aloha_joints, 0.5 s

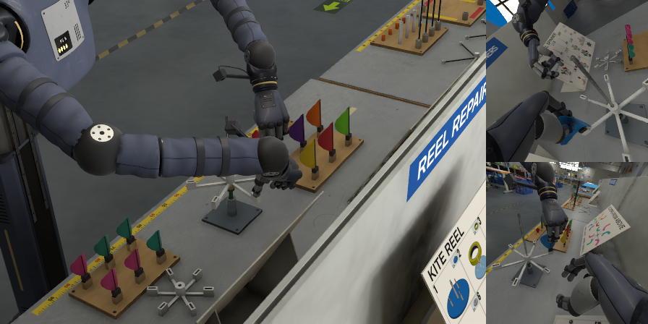R joints 66 20 -78 53 114 -67 -43, 574 -45 209, -40 15 -90, 34 94 0, 33, tips 15 23 124, 24 70 125, 6 70 125, -10 40 66, -21 39 59. L joints 66 49 -92 98 83 -33 -21, 525 136 186, 7 -3 -100, -43 90 -6, 0, tips 15 -42 124, 24 -53 125, 6 -51 125, -10 -43 56, -22 -42 51. Torso joints 785. Base. Camera 983 -1290 1139, -29 78 -55, 95 31 -5
[1.156, 0.858, -1.599, 1.702, 1.445, -0.580, -0.375, 0.00, 0.015, -0.042, 0.124, 0.024, -0.053, 0.125, 0.006, -0.051, 0.125, -0.010, -0.043, 0.056, -0.022, -0.042, 0.051, 1.160, 0.354, -1.361, 0.921, 1.995, -1.169, -0.749, 0.34, 0.015, 0.023, 0.124, 0.024, 0.070, 0.125, 0.006, 0.070, 0.125, -0.010, 0.040, 0.066, -0.021, 0.039, 0.059, 0.785, 0.000, 0.000, 0.000]

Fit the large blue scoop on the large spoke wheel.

[1.148, 0.774, -1.546, 1.576, 1.706, -0.694, -0.774, 0.00, 0.017, -0.055, 0.118, 0.022, -0.047, 0.123, 0.005, -0.043, 0.120, -0.011, -0.042, 0.056, -0.021, -0.042, 0.051, 1.159, 0.354, -1.361, 0.923, 1.995, -1.169, -0.748, 0.34, 0.015, 0.022, 0.124, 0.024, 0.071, 0.125, 0.006, 0.071, 0.125, -0.010, 0.041, 0.065, -0.021, 0.039, 0.059, 0.785, 0.000, 0.000, 0.000]
